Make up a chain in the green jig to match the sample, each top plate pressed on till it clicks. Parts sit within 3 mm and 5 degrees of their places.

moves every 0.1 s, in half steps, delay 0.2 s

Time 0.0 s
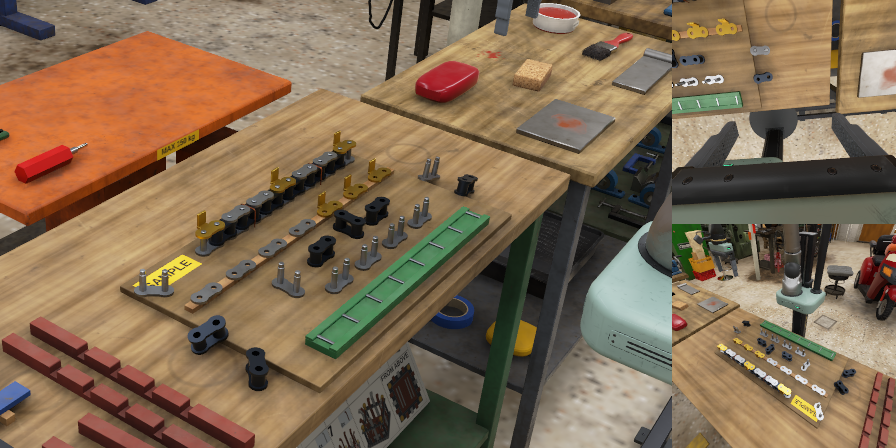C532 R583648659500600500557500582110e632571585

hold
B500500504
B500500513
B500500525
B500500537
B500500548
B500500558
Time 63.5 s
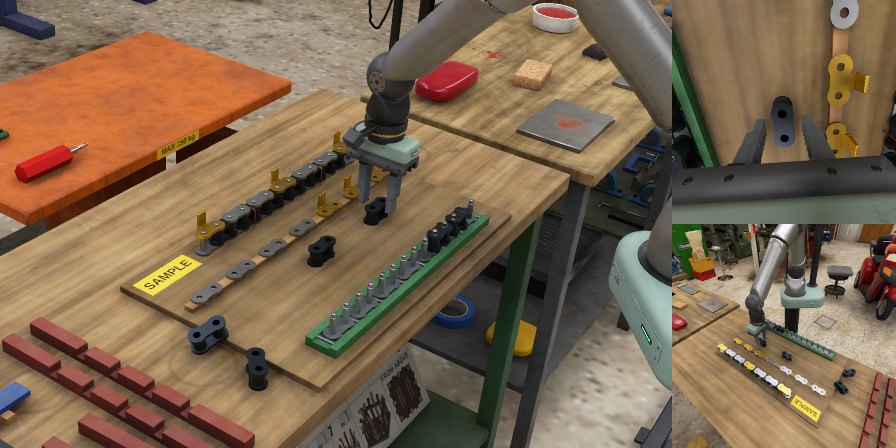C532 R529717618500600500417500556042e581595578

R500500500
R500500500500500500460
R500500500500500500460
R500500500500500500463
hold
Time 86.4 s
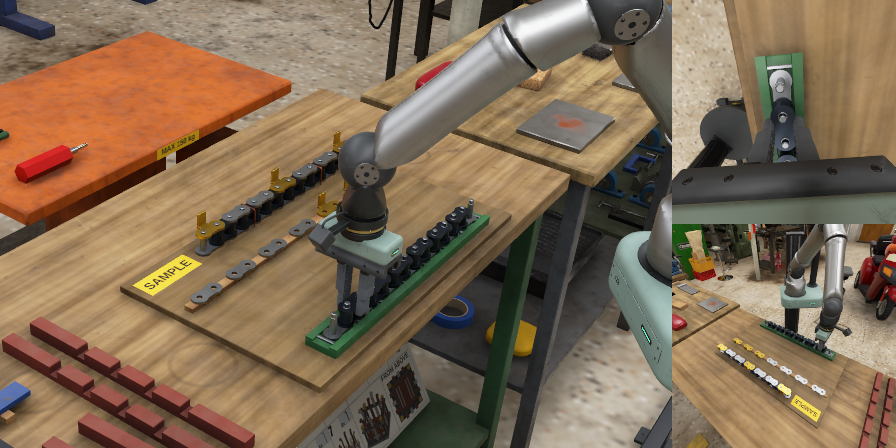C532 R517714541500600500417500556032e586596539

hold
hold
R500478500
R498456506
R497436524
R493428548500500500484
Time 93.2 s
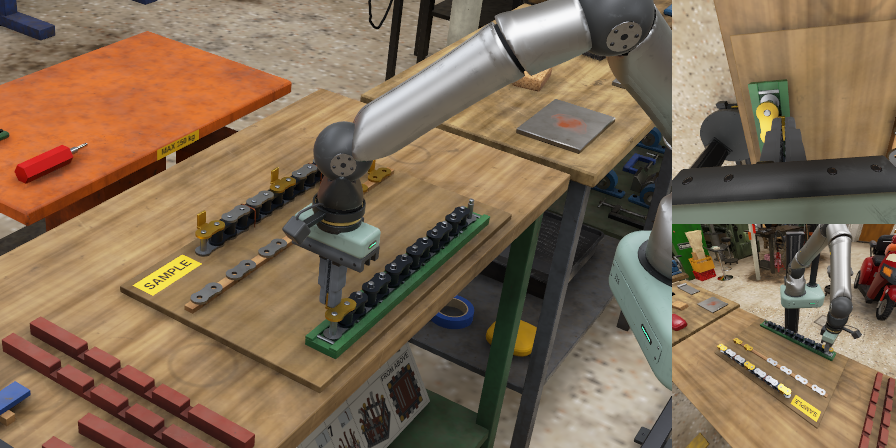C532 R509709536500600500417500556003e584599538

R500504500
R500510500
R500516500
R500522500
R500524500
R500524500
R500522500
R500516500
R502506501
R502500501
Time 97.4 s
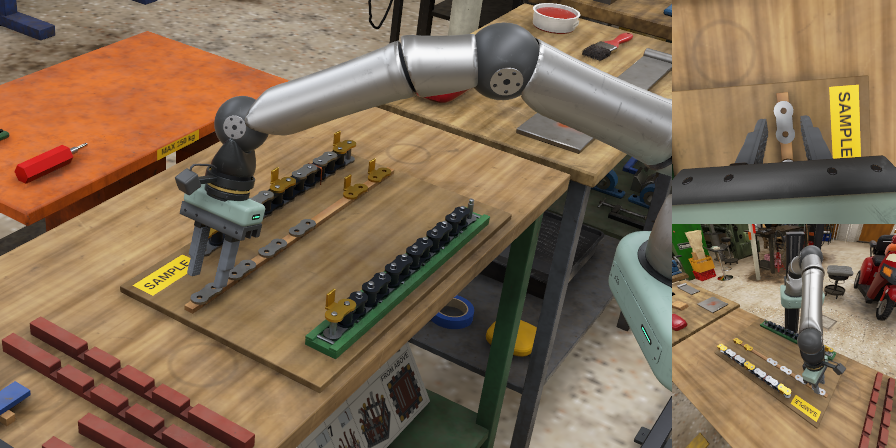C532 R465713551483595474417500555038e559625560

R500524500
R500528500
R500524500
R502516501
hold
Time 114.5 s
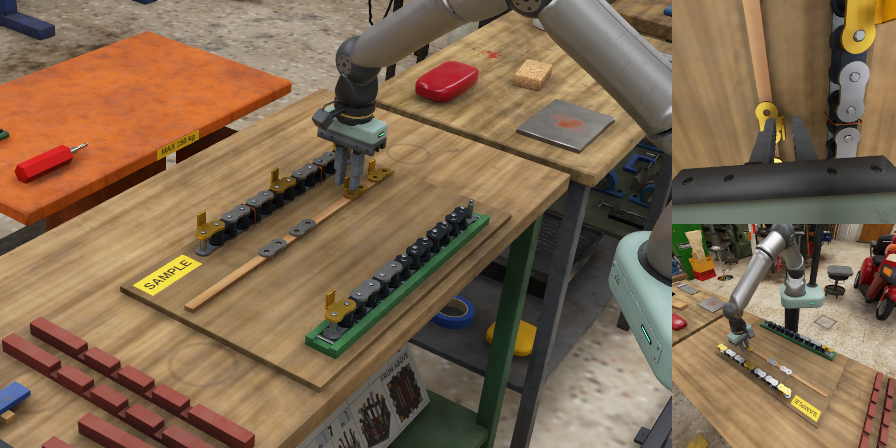C532 R517718637500600500417500556018e572607589

hold
hold
R500498500
R501480498
R502458492
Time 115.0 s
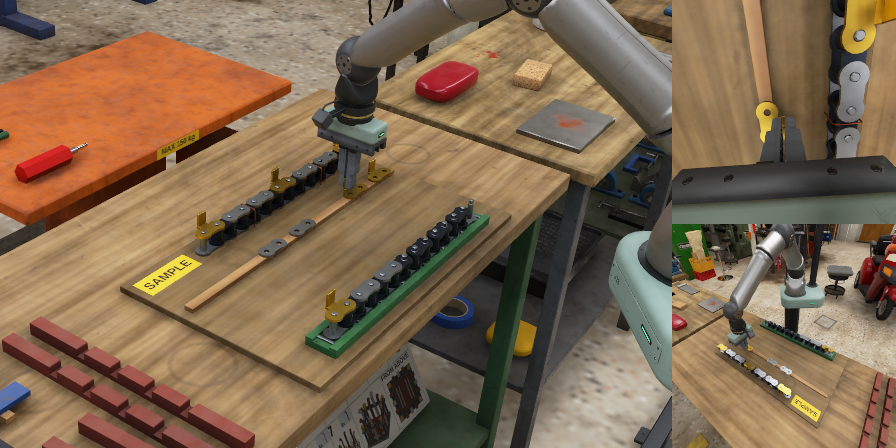C532 R517718637500600500417500556003e572607589

R509438469
R518430443
R526446420e541446441
R530468407
R531482397
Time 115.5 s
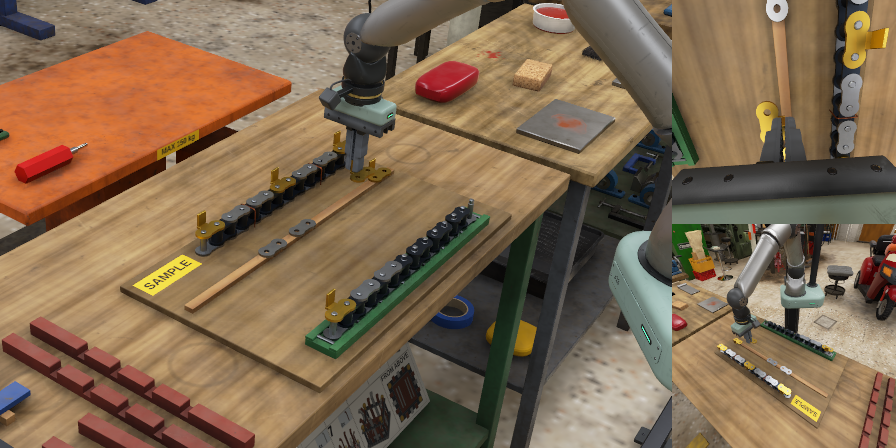C532 R519704628499600500417499556003e579598584

R533486397
R533486397
R533486397
R533486395
R532490399
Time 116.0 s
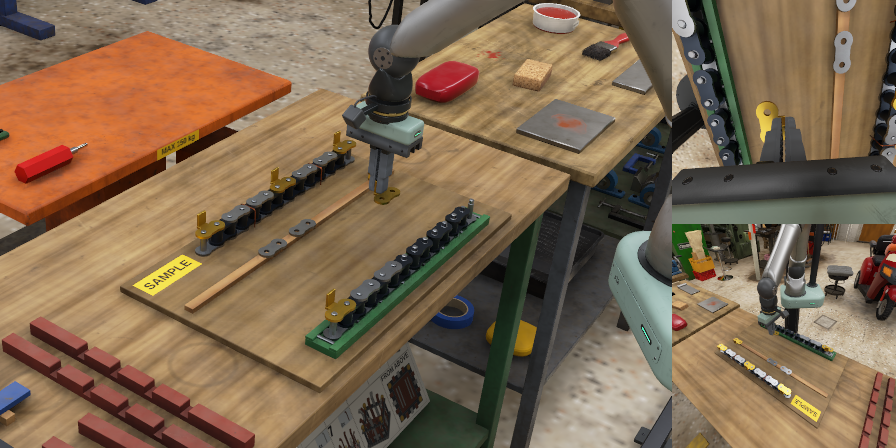C532 R529699597500600500417500556003e594584566

R526506416e525488463
R520526437
R510540463
R504540485
R501526496
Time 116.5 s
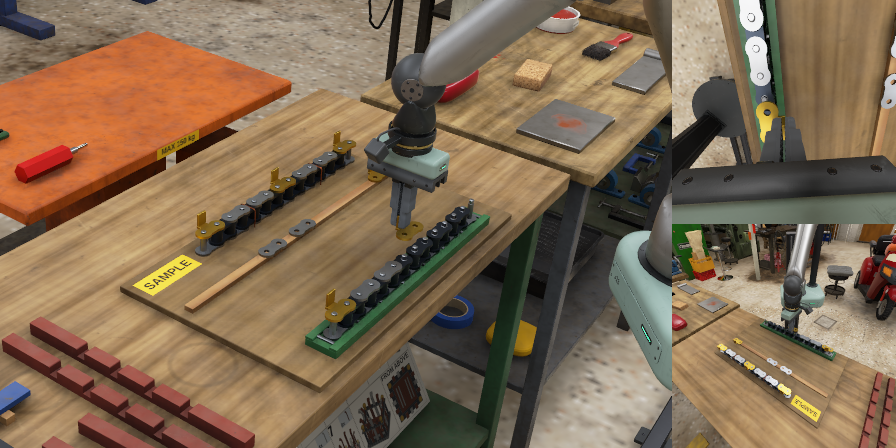C532 R535702577500600500417500556003e599581559

hold
hold
hold
R500504500
R500508500
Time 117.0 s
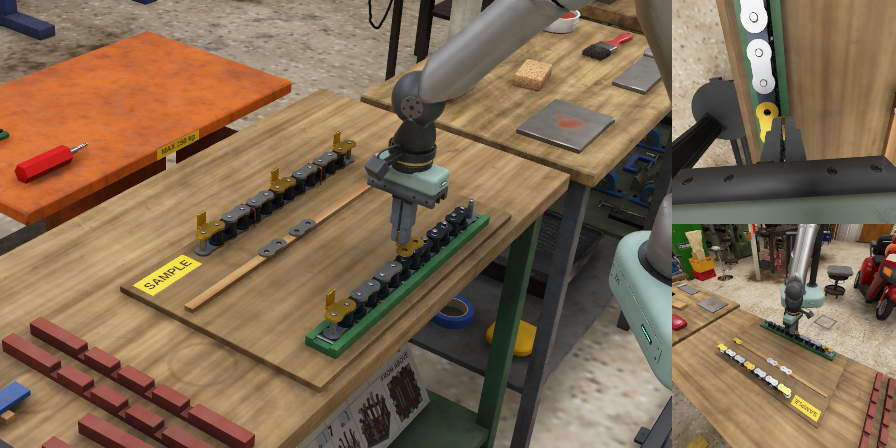C532 R535706576500600500417500556003e596583558

R500512500
R500514500
R500510500
R500504500
hold
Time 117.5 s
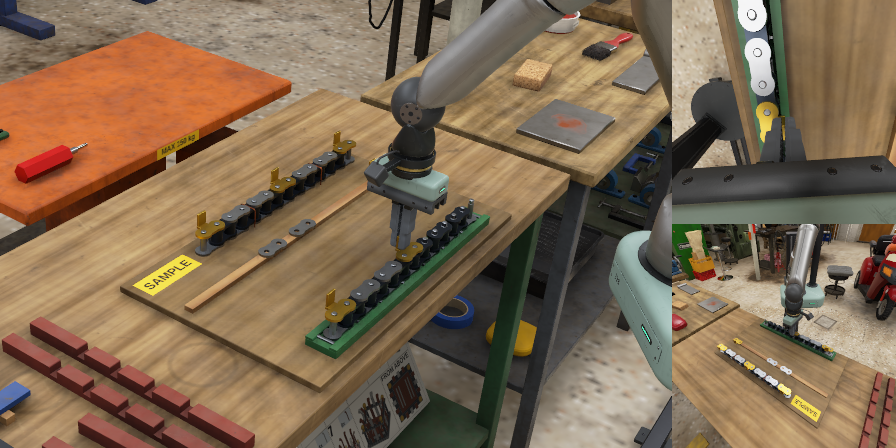C532 R535709576500600500417500556003e595584558

hold
R500510500
R500516500
R500520500
R500524500
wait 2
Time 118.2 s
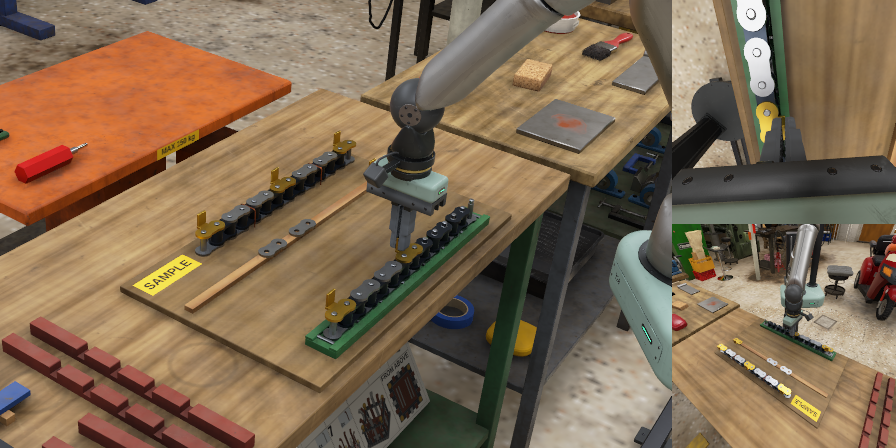C532 R535709576500600499417501556003e594585558

R500514500
R502506499
R500498500
R500492500
hold
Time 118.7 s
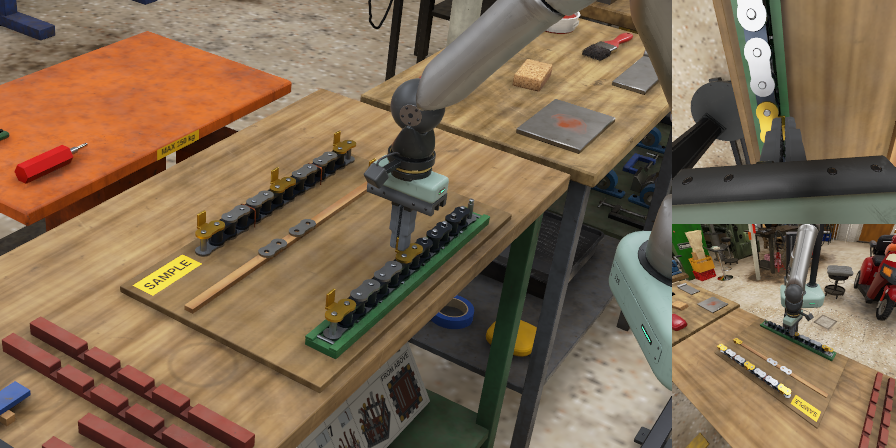C532 R536709576500600500417500556003e594585558

R500494500
hold
hold
R500502500
R500508500500500500511
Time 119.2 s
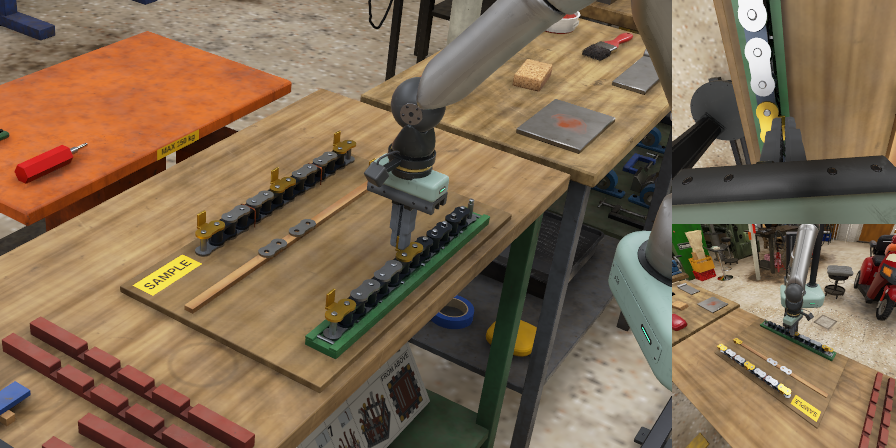C532 R535709576500600500417500556003e595584558

R500508500
hold
hold
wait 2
R500480500
R498458501500500500524
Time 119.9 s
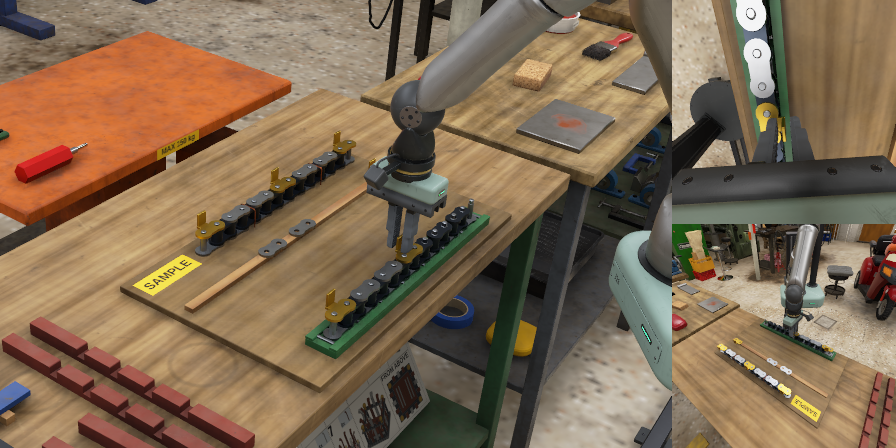C532 R535710576500600500417500556014e594585558

R487434503
R469426506498500501500
R439460510490500506500
R410506516485500510500e443534517
R396532517482500512500
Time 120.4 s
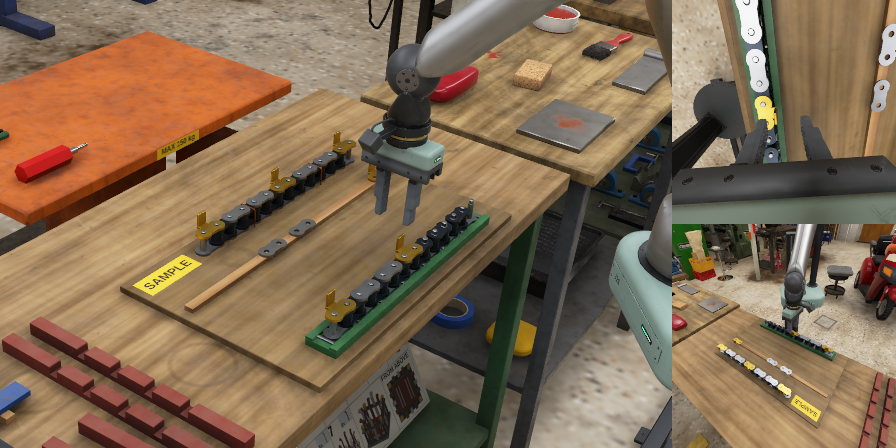C532 R528695578498600497417500556038e598582560

R396534517482500512500
R396534517484500512500
R396536517484500512500
R404536515484500512500
R415536514484500512500
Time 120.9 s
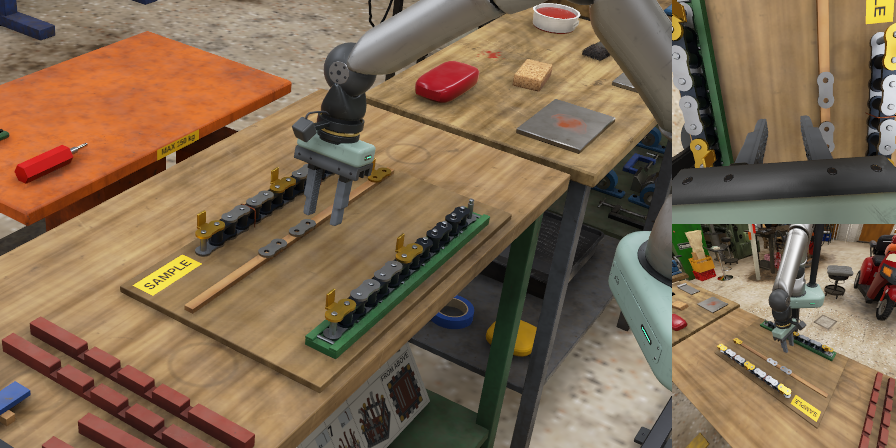C532 R502703582489598483417500556038e582593567

R443540509490500507500
R474540505
R491526502
hold
hold
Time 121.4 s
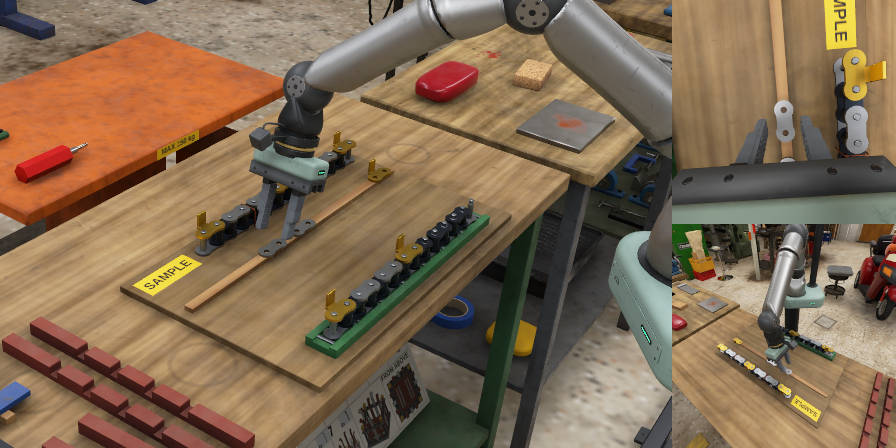C532 R487713585483595474417501555038e569608576

hold
R501512498
R501524498e491510495
R500528500e489514495
R500526500
hold
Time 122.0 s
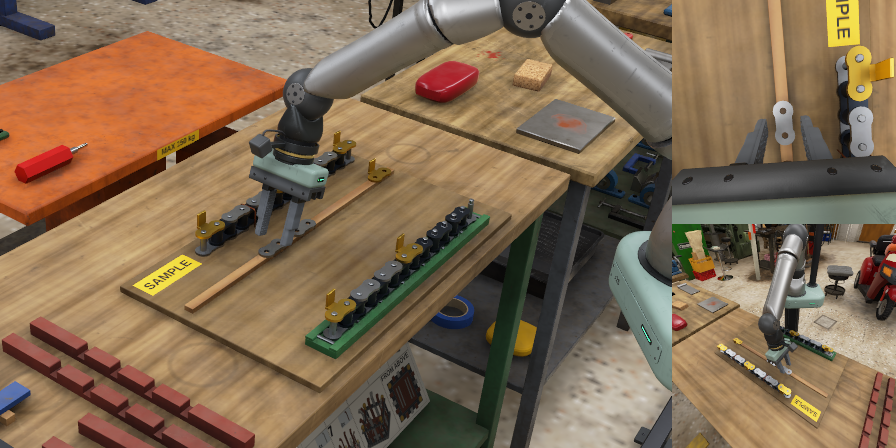C532 R487716585483595474417500556038e568609576

R500504500
hold
R500502500500500500462
hold
hold
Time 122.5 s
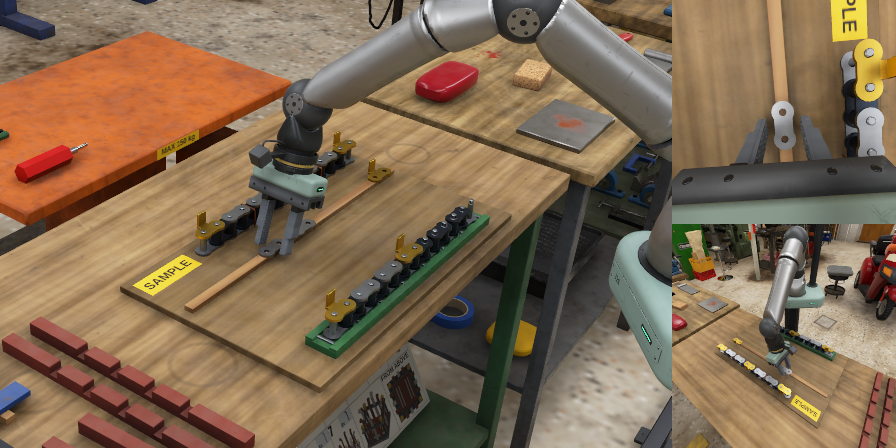C532 R487719584483595474417500556038e567611576

hold
R504488501
R508470500
R531460500
R568464502
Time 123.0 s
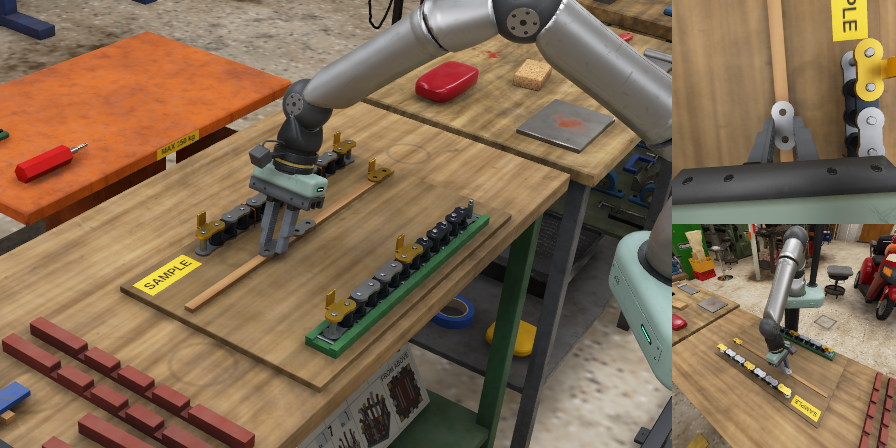C532 R487719585483595474417500556021e567611576

R596470506
R607476505
R607482503
R607482503e566446500
R609482505e567450498
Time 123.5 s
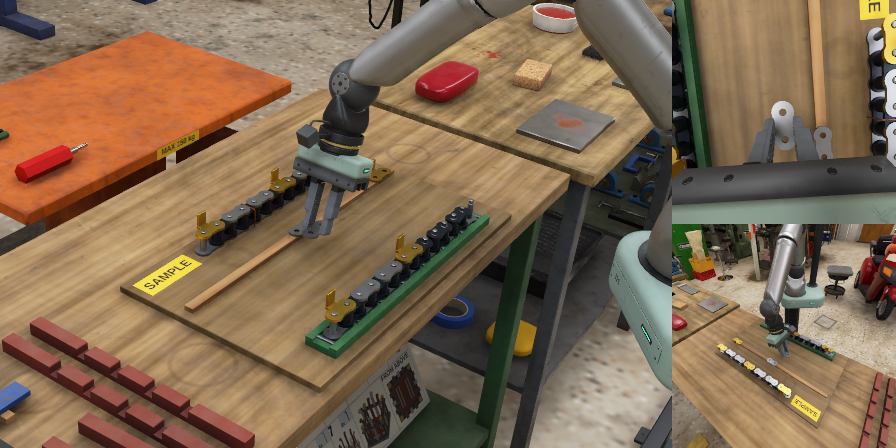C532 R509709585482595474417499556021e585591577

R609482505
R605484504
R601486503
R580500504
R547520503
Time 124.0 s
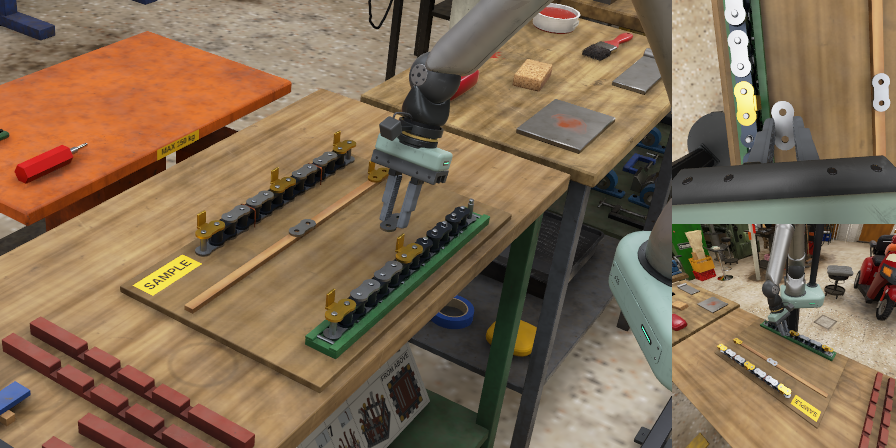C532 R536705586482595474417500556021e600581577

R520526502
hold
R502502501
hold
hold
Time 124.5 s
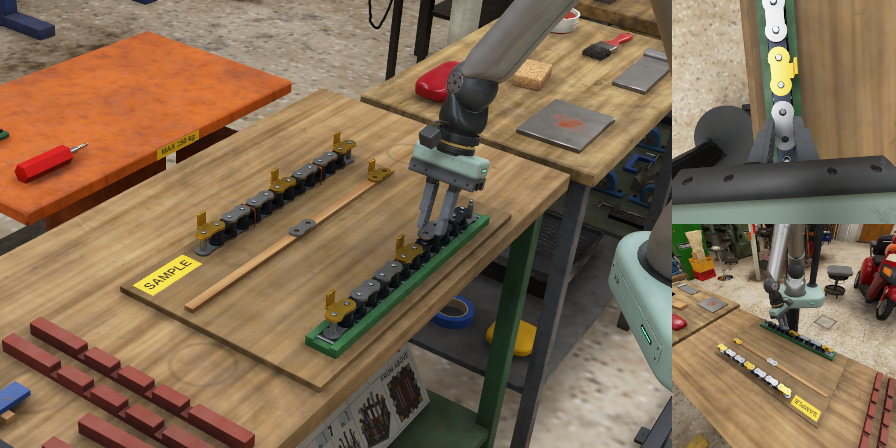C532 R548708587483595474417500556021e605578579

R500504500
R500508500
R501512498
R501514498
R500510500
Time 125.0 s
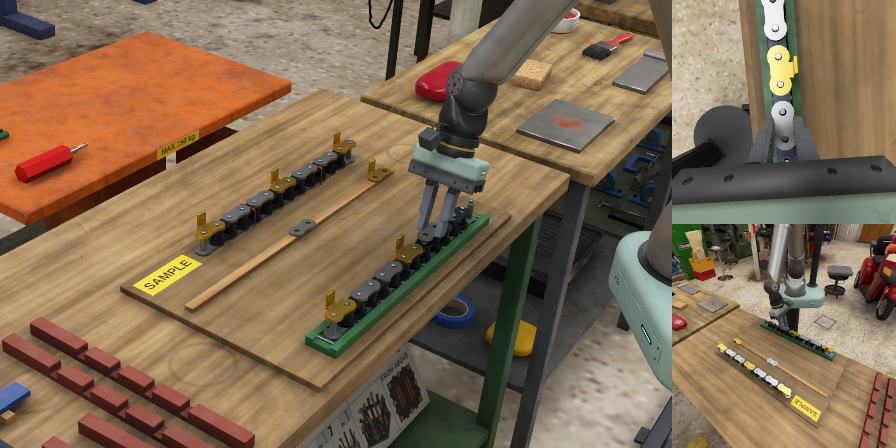C532 R548709587483595474417500556021e604579579

hold
hold
R498510499
R498516499
R496520499
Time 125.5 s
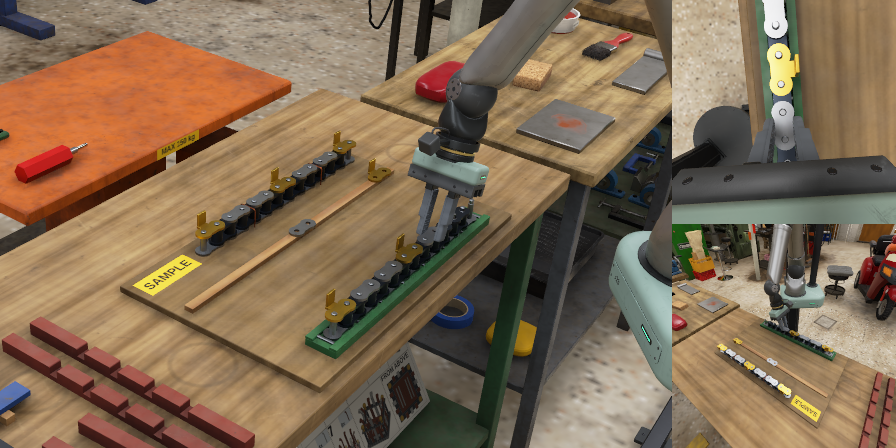C532 R548711587483595474417500556021e603580580

R497524497
hold
hold
R498514499
R498506499
R500498500
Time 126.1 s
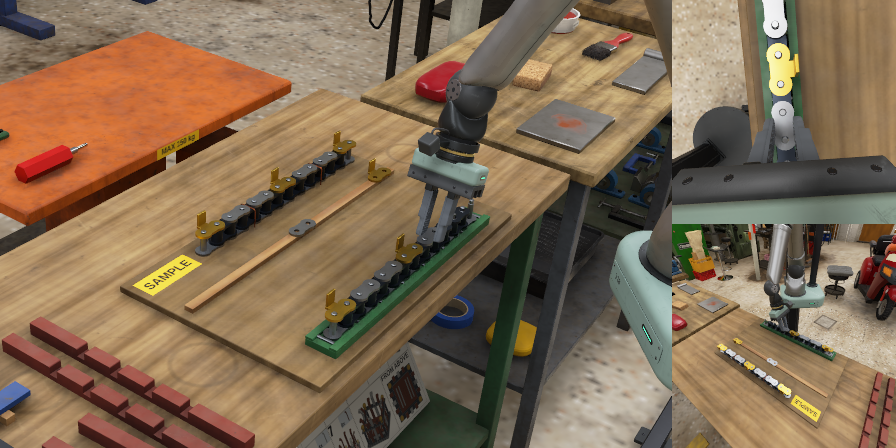C532 R548711587483595474417500556021e602580580

R500492500
hold
hold
hold
R500502500
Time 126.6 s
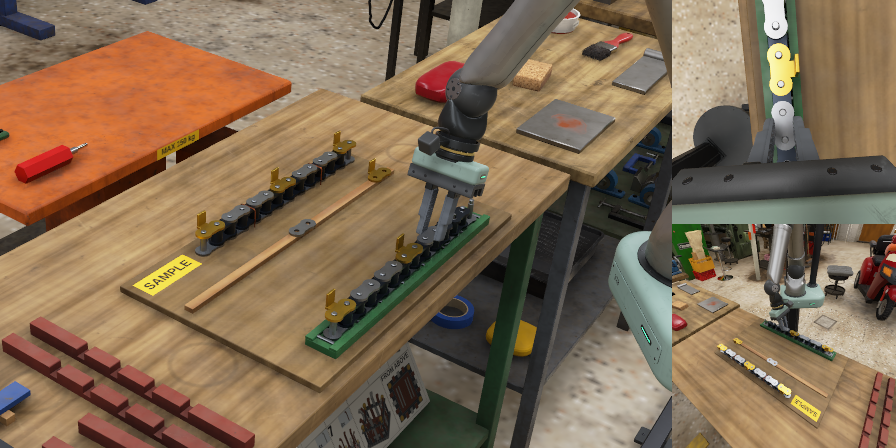C532 R548710587483595474417500556021e603579579

R500508500499502502510
R500508500
R500506500500500500500
hold
hold
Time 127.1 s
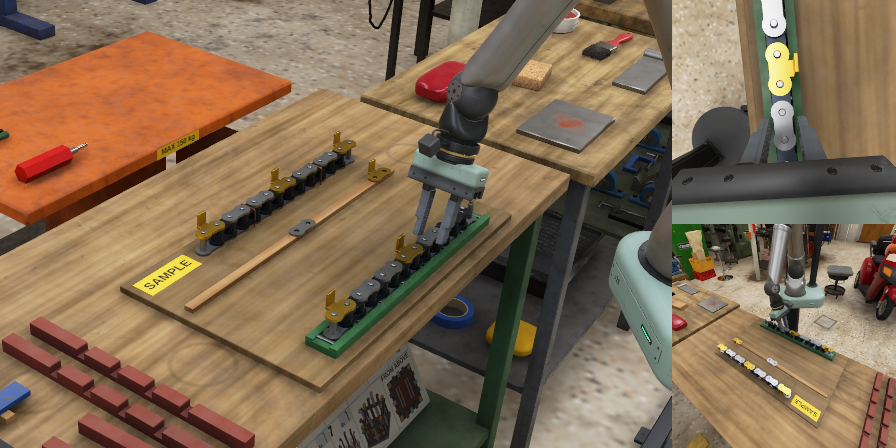C532 R548712587482595474417500556031e603580580

hold
R498480499
R493460502500500500508
R471448508
R444450515
R421474522
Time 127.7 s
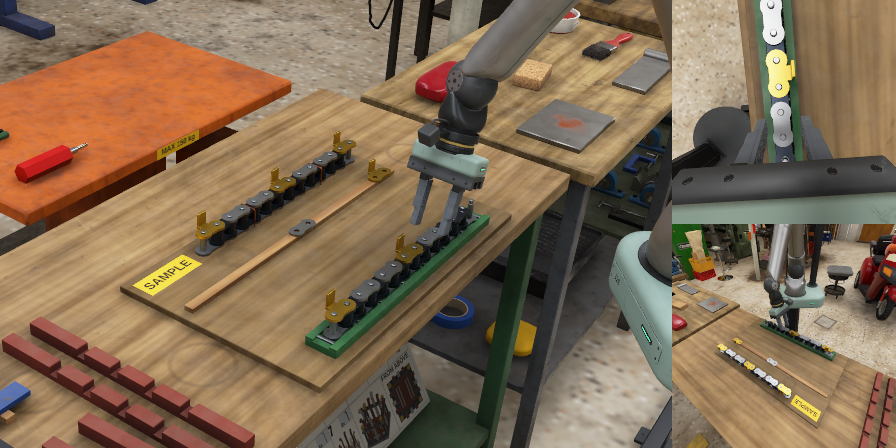C532 R547706587482595474417500556039e606578579

R409502527e433534502
R403518529
R401522526
R403522529
R405522527
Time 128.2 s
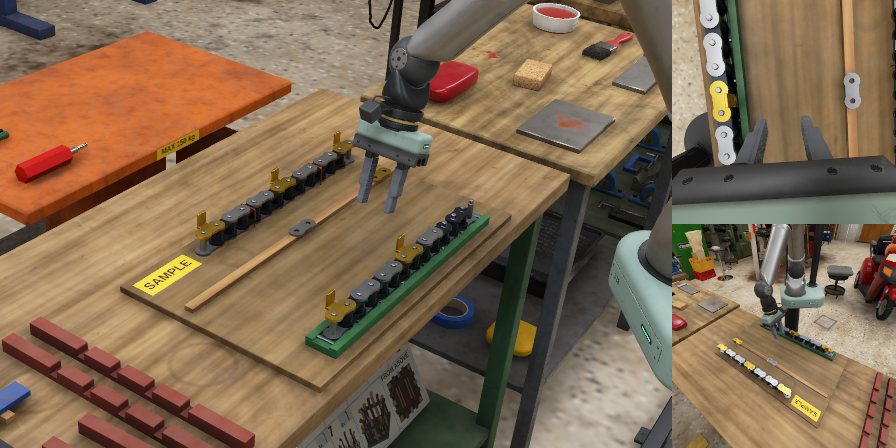C532 R523703594483595474417500556039e594584578

R412524525
R421526522
R448532515
R478534506
R493520504
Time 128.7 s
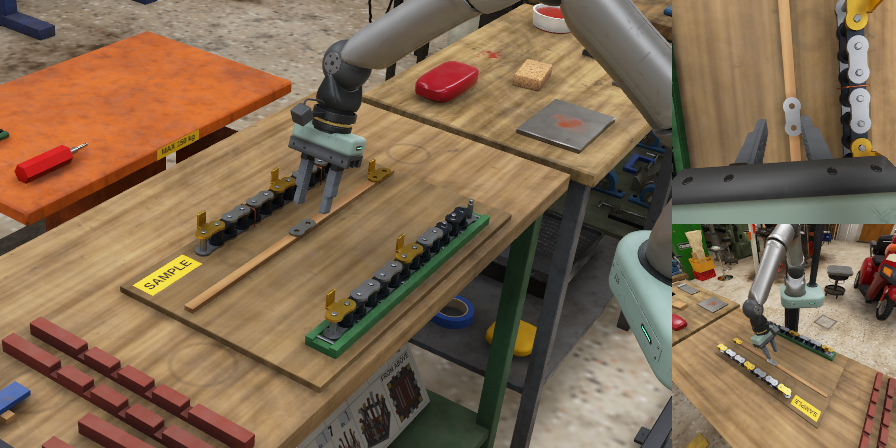C532 R500710601483595474417500556039e577600583

R498506501
R500500500500498500500
hold
R500500500500500500500
R501502498
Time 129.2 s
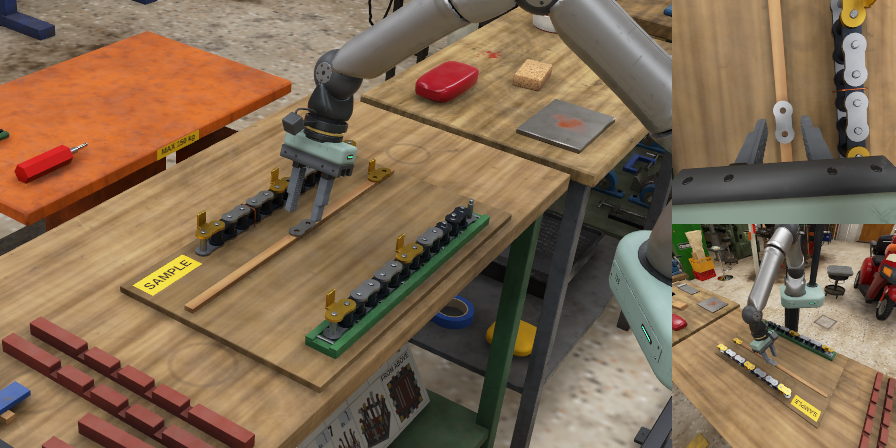C532 R498713601483595474417500555039e573604584

R500512500
R502522501
R502528501
R500526500
R500516500
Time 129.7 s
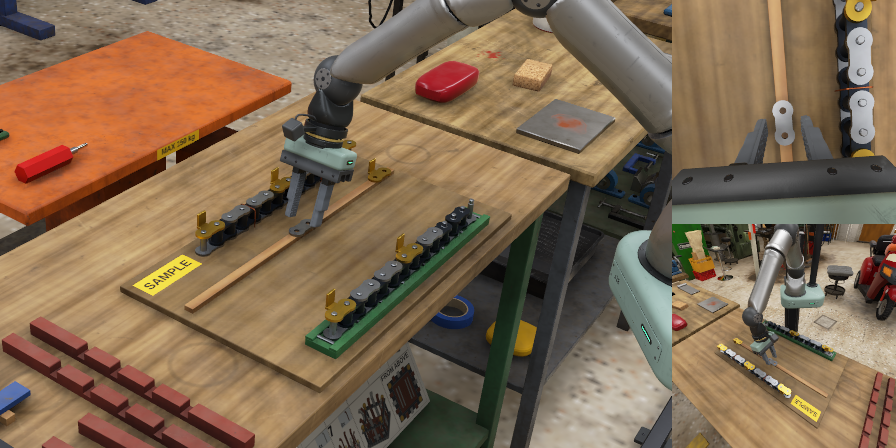C532 R498717601483595474417500555039e573605585

hold
R500500500
R500500500500500500462
R500500500
hold
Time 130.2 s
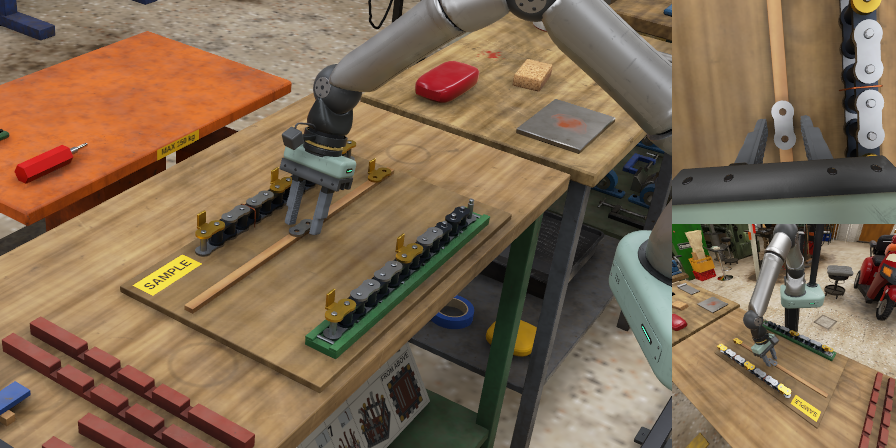C532 R498720601483595474417500555039e571607586

hold
R500496500e500500492
R502480501
R511460499
R537446500
